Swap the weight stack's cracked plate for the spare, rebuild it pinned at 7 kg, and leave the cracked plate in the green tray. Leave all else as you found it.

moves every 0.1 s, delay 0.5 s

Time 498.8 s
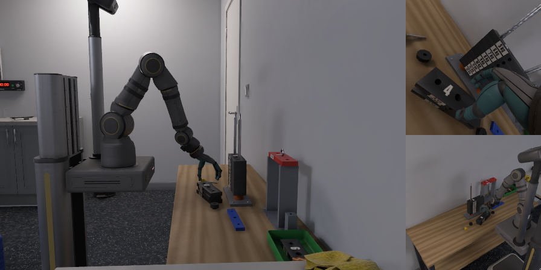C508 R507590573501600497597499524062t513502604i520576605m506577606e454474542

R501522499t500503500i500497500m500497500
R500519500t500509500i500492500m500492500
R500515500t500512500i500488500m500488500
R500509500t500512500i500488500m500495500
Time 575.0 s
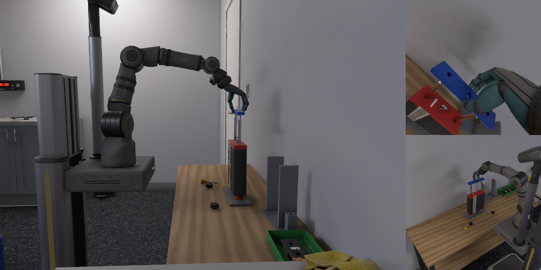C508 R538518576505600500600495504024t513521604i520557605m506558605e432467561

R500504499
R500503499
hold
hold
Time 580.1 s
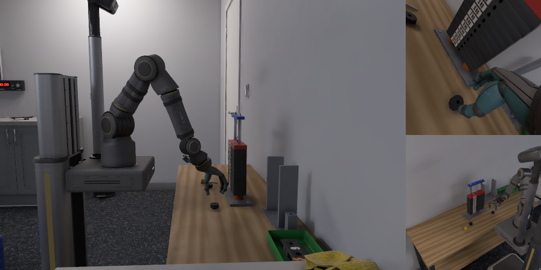C508 R512597541501600500593499538045t513510605i520568606m506569605e456479524

R501520499
R501521499t500503500i500497500m500497500
R500518499t500509500i500492500m500491500
R500515499t500512500i500488500m500488500
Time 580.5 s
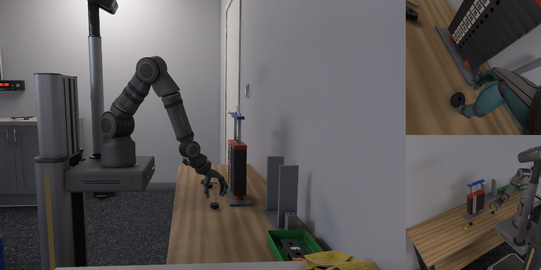C508 R512598541500600500593500538045t513510605i520568606m506569605e457480524

R500509500t500511500i500487500m500487500
Rt500511500
Rt500503499i499497499m500499499
Rt501513496i498494497m499496497
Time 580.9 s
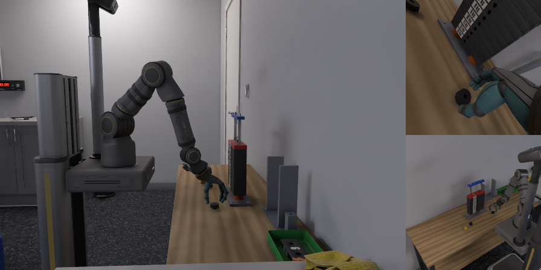C508 R512605541500600499593500538039t513513605i520565606m506565606e462485524

Rt502521493i498490496m499492496
Rt503522493i498488497m500491496
Rt503522493i498487497m500490496
hold
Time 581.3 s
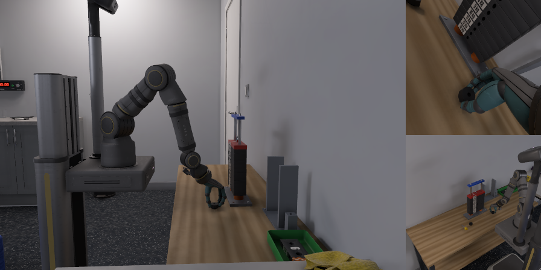C508 R513607541500600499593500538026t512519605i521558606m506557606e464486524

hold
R500492500
R501481500
R501465501
R501454503
R501445507501500501500
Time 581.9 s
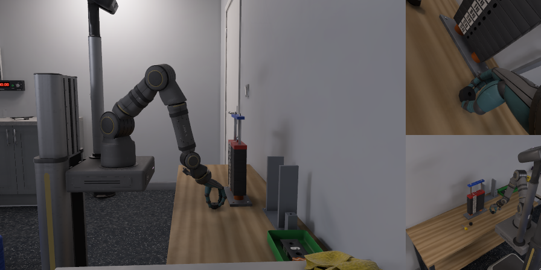C508 R512607541500600499593500538024t512520604i520558606m505556605e464486524

R501443509
R501449508
R502456506499500500500e457504457
R504460505e464511456
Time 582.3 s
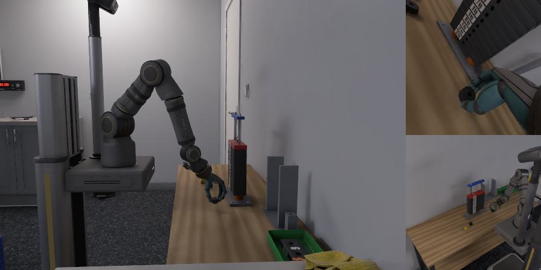C508 R513597541500600500593500538024t512520604i520558606m505556605e456479524

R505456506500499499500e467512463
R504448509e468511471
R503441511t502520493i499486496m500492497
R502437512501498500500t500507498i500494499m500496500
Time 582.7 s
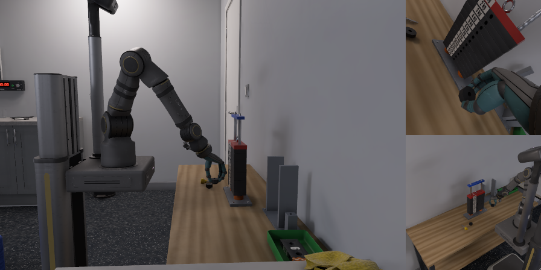C508 R512579544498600500593502538024t512520604i520558606m505556605e440474516

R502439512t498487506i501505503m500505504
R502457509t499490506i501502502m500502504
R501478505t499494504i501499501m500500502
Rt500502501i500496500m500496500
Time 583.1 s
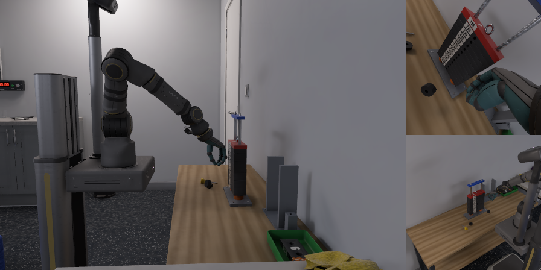C508 R514562547499600499592501538000t514539599i519547603m505547601e429478505

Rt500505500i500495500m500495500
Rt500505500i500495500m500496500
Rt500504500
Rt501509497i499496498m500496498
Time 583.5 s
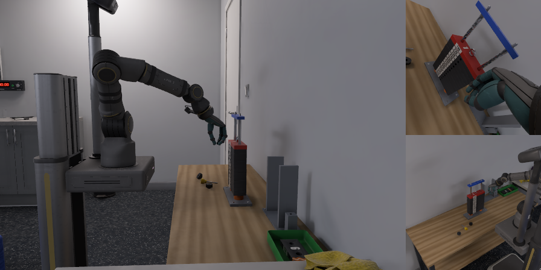C508 R514546550499600500592501539006t513530604i520549605m505548605e424479503

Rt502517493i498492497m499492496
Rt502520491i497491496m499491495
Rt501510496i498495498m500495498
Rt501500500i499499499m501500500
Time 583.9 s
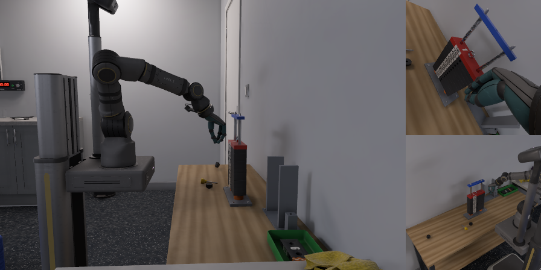C508 R514546550499600500592501540000t513535605i520543606m505544605e424479503

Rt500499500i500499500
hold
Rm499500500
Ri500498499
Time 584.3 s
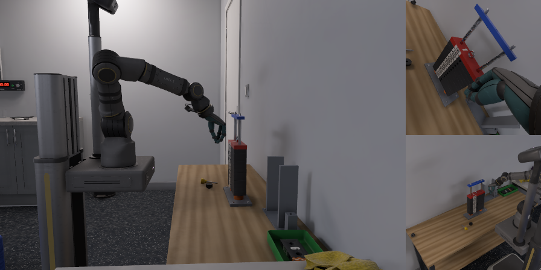C508 R514546550499600500592501540000t513540603i519543605m504541604e424479503

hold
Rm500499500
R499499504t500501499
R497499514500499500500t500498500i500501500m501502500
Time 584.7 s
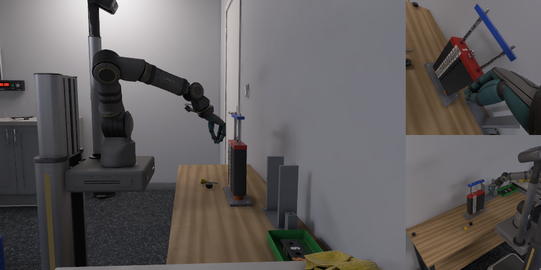C508 R514546550499600500592501540000t513537604i520543606m505542605e424479503

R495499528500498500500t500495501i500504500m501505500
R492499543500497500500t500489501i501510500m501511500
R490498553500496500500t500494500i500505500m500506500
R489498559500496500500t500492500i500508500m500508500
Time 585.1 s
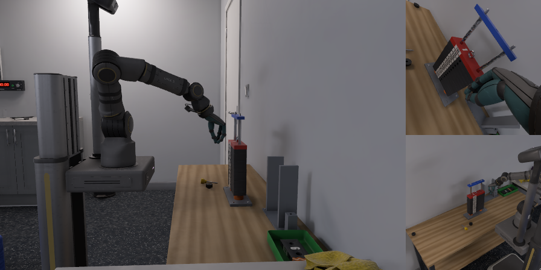C508 R514546551499600500592501540000t513537604i520543605m504542605e424479503

R488498561500495500500t500497500i499503500m500503500
R487498562501495500500t500492500i499508500m500507500
R487498562501494500500t500496500i500504500m500504500
R486499562501492500500t500491500i500508500m500508500
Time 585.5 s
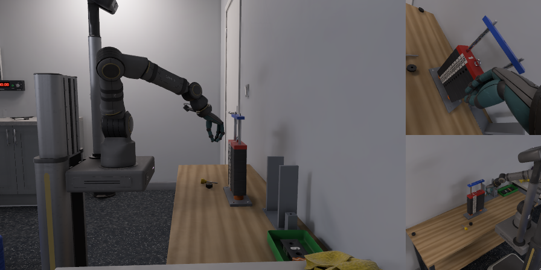C508 R512545563499600500591501542009t513529604i521550605m505551605e427475509

R486499562501490499500t500496500i500503500m500503500
R485500561501487499500t500492500i500507500m500507500
R484500561501485500500t500490500i500510500m500510500
R483500561500482500500t500491500
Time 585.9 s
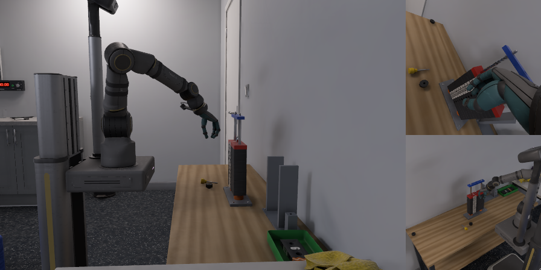C508 R507545588499600500587501549023t513522604i520557605m505557605e431469522

R483501560500480500500
R482501559500479500500e536512516
R482502557501478500500i500501500
R482503556501478500500
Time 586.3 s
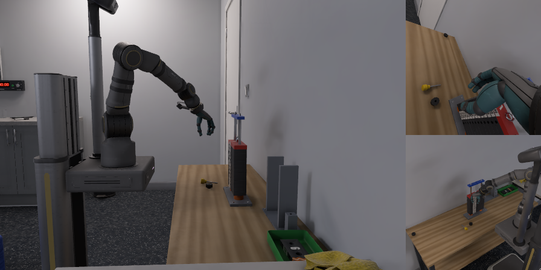C508 R502545607500600500580500560039t512514604i520565605m505565605e436467534

R482503555501478500500
R482502553500479500500
R484502546500481500500
R488501535500485500500
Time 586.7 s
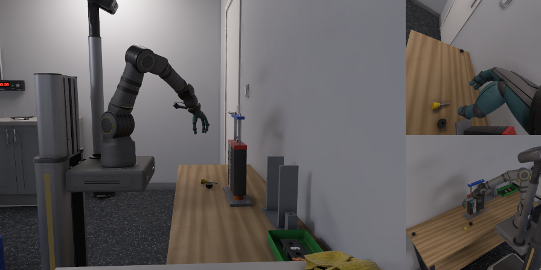C508 R496545628500600500563500577049t512509604i520570605m505570605e447470541

R492501523501490500500
hold
R499499504501498500500
R500499500
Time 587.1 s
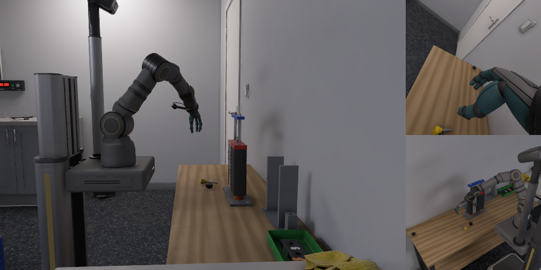C508 R489546648500600499539501592049t512508604i520570605m505570605e460478549

hold
hold
B500501500
B500505500
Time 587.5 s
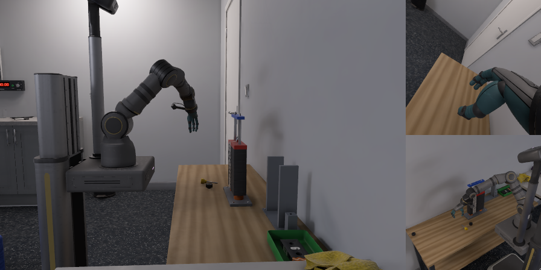C508 R488546653500600500533500594049t512508604i520570605m505570605e463481553

B500512500
B500519500
B500526501
B499532501
B499538501
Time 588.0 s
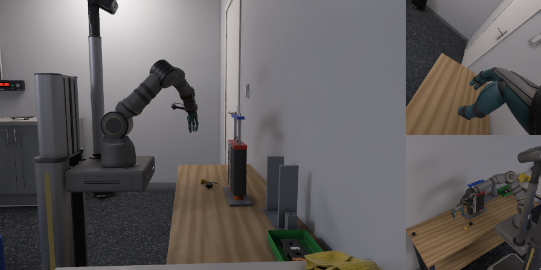C508 R488546654500600500533500594049t512508604i520570605m505570605e463481554

B499544501
B500550501
B500554501
B499558501
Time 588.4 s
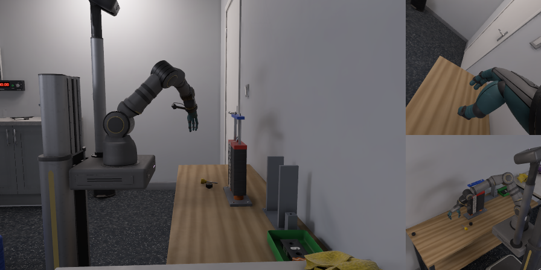C508 R487546664500600500533500594049t512508604i520570605m505570605e463481564

B499562501
B499566501
B499569501
B499571502
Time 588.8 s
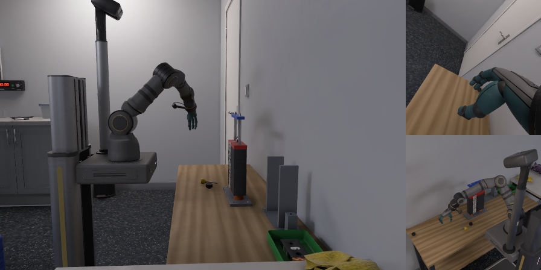C508 R486546688500600500533500595049t512508604i520570605m505570605e462481585

B499572502
B499573501
B499573501
B499573502
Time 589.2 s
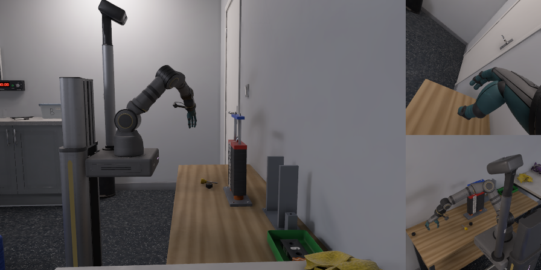C508 R484546717500600500532500595049t512508604i520570605m505570605e461481614

B499572502
B500570501
B500568501
B499565501
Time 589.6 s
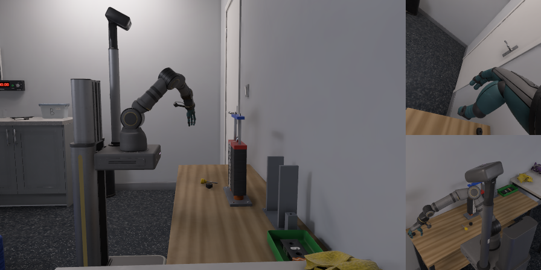C508 R483546746500600500532500595049t512508604i520570605m505570605e459481645

B499562501
B499558501
B499553502
B499548501
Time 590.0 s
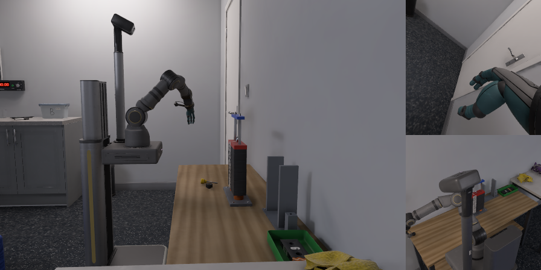C508 R481547780500600500531500595049t512508604i520570605m505570605e458481676

B500543501
B500537501
B500531501
B500524500
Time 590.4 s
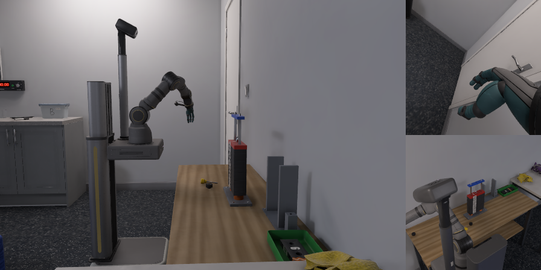C508 R479547802500600500531500595049t512508604i520570605m505570605e456481701

B500518500
B499511500
hold
hold
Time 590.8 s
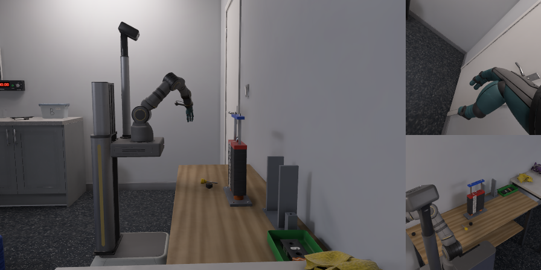C508 R477546820500600500531500595049t512508604i520570605m505570605e455481718

hold
hold
hold
R502501495500504500500
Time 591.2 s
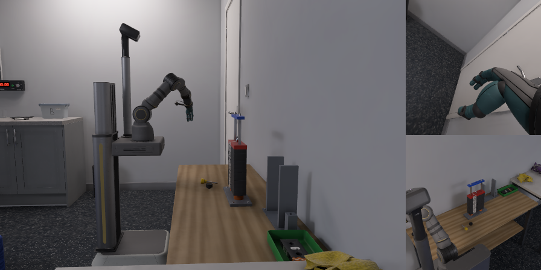C508 R477547824500600500531500595049t512508604i520570605m505570605e455481723

R504504491500508500500
R506507486500514500500
R507509482500518500500
R508510479500521500500
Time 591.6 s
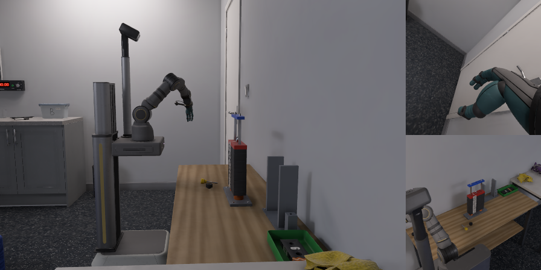C508 R477546824500600500531500595049t512508604i520570605m505570605e455481723

R509511478500523500500
R510511478500524500500
R510511478500523500500
R509511478500523500500
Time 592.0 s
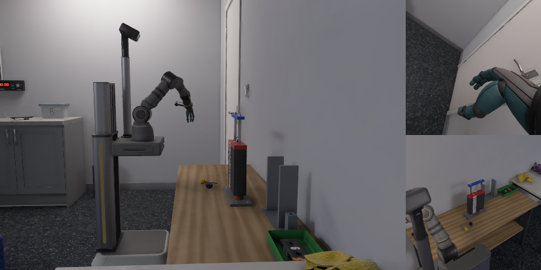C508 R479549820500600500544500590049t512508604i520570605m505570605e450477723

R509512477500523500500
R509512478500523499500
R509511478500523499500
R509511478500524500500
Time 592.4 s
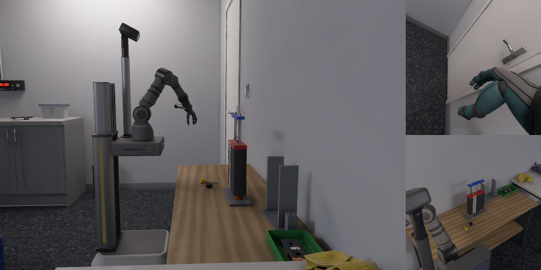C508 R482553813500600500567500574049t512508604i520570605m505570605e441472725

R509512477500524500500
R510512478500523500500
R510512478499523500500
R509512478499523500500e507504503
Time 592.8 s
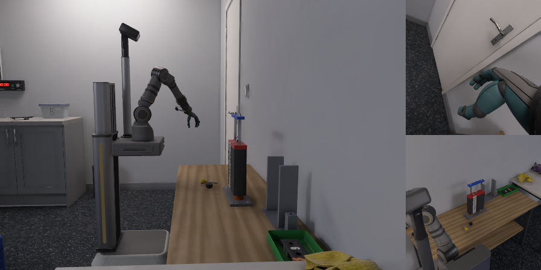C508 R485557805500600500585500553049t512508604i520570605m505570605e436470727

R509512478500523500500
R509512478500523500500
R509512478500523500500
R509511478500523500500
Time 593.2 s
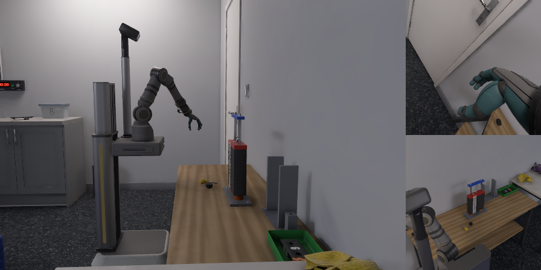C508 R488562798500600500596500527049t512508604i520570605m505570605e435470729

R509512477500523500500
R509512478500523500500
R509512478499523500500
R509512478499523500500
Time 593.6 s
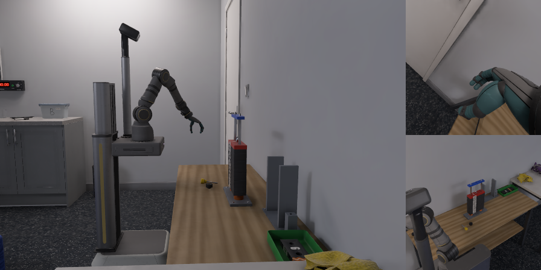C508 R491567789500600500600500495049t512508604i520570605m505570605e438472731

R510512478500523500500
R509511478500522500500
R508511480500521500500
R507508484500517500500
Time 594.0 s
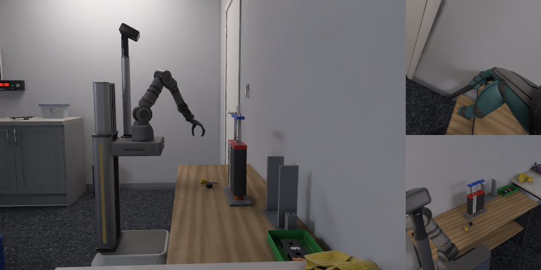C508 R494570782500600500596500471049t512508604i520570605m505570605e441474733

R505507487500513500500
hold
hold
R500500499500501500500
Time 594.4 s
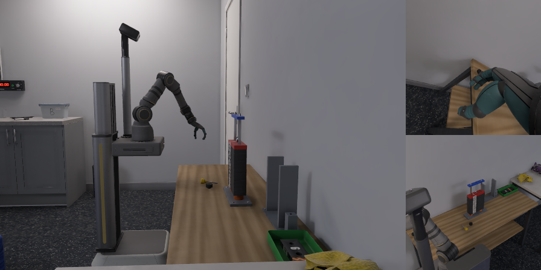C508 R497574775500600500584500446049t512508604i520570605m505570605e445477734

hold
hold
R508502493500497500500
R516505487500493500500
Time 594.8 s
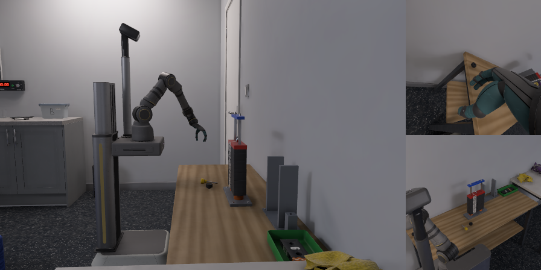C508 R498576772500600500578500437049t512508604i520570605m505570605e446478735

R528510478500487500500
R536514471500483500500
R541516466500480500500
R544517464500479500500t500501500i500499500m500499500
R544517463500479500500e517508480
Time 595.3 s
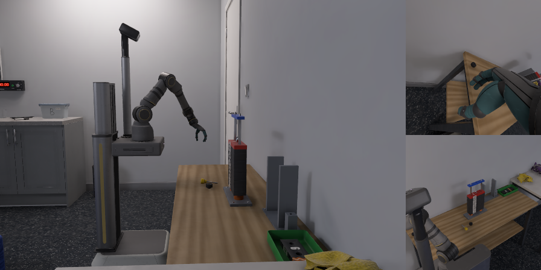C508 R500577770500600500579500439049t512508604i520570605m505570605e447478734

R545517463500479500500m500500501e519511479
R545517463501479499500m500499500
R546517463501478499500t500501500
R545518463501478499500m500499500
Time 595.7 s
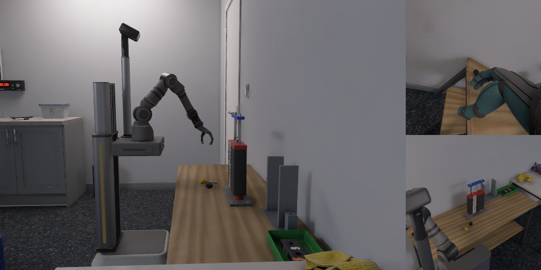C508 R512582761500600500589500455049t512508604i520570605m505570605e451479729

R545517464500478500500
R544517465500479500500i500499500
R542515468500481500500
R534512474501485499500
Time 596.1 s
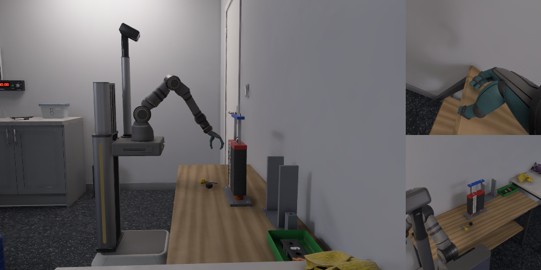C508 R528588749500600500598500480048t512509604i520570605m505570605e458484722

R525507480501489499500
R515503488
hold
hold
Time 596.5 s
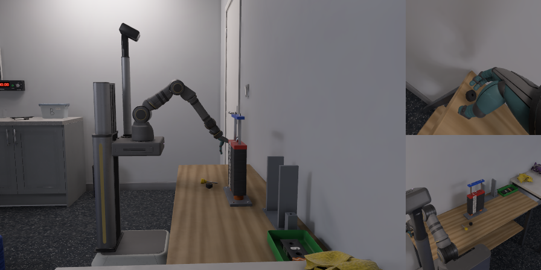C508 R543594737499600499600501506047t512510604i520569605m505569605e466493713

hold
hold
R499507499500499500500
R498515499
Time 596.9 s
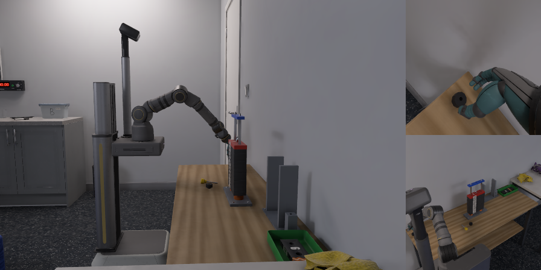C508 R551597730500600500598500518047t512510604i520569605m505569605e469501702

R499521500
R499521500t500503500i500497500m500497500
R500518500t500509500i500492500m500492500
R500514499t500512500i500488500m500488500
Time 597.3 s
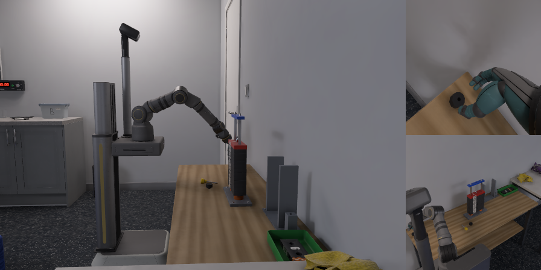C508 R551598730500600500598500519047t512510604i520569605m505569605e469501702

R500509500t500511500i500488500m500488500
Rt500510500i500489500m500488500
Rt501503499i499499499m500500499
Rt502512497i499496498m500498497
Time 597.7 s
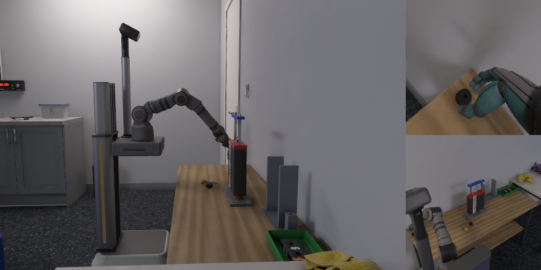C508 R551605730500600500598500519040t513513604i520566605m505566605e471504706

Rt503521494i498492497m500494496
Rt503521494i499490497
Rt503521494i498487497m499490497
hold
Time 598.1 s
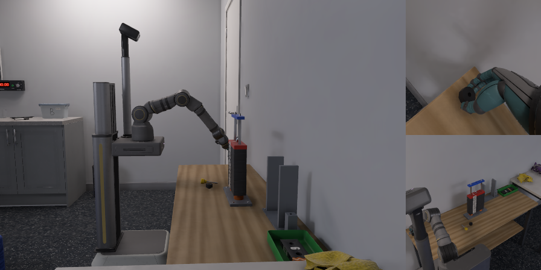C508 R551607730500600500598500519027t512518605i521558606m505556606e472505708

hold
hold
R500492500
R499482499
